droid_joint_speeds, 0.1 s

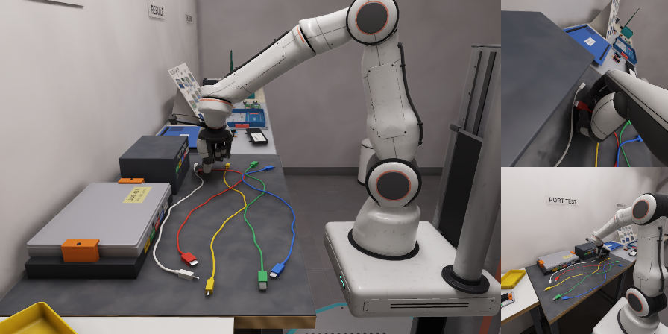R joints 20 7 116 -61 54 82, 531 -280 -4, 6 0 -100, 9 -100 0, 2, tips 25 50 153, 25 85 155, 9 62 95, -14 58 84, -30 58 76. Torso joints 314. Base. Camera 411 783 417, -2 -94 -35, -100 2 0

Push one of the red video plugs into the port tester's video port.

[0.00, -0.07, -0.05, 0.05, 0.10, -0.15, 1.00, 0.000, 0.000, 0.000, 0.000, 0.000, 0.000, 0.000, 0.001, -0.024, 0.001, 0.006, -0.024, -0.006, 0.007, -0.019, 0.000, 0.000, 0.000, 0.00]
